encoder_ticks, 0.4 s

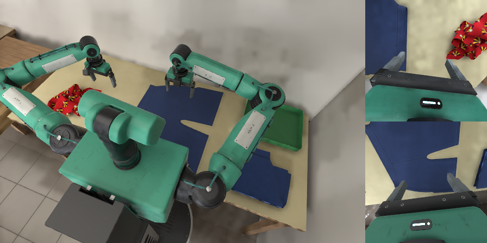R joints 102 19 -84 103 -77 97 -95, 502 2 277, 0 0 -100, 0 -100 0, 110. L joints 113 77 -100 121 101 -98 44, 451 399 241, 0 0 -100, 0 100 0, 110. Torso joints 599. Base. Camera -114 -208 1006, 53 16 -84, 34 -94 4
3205,2269,1089,3220,1171,3149,967,110,3329,2930,914,3426,3192,933,2549,110,599,0,0,2048

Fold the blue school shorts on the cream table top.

3206,2277,1092,3230,1172,3149,969,110,3332,2928,916,3433,3194,930,2557,110,599,29,37,2049
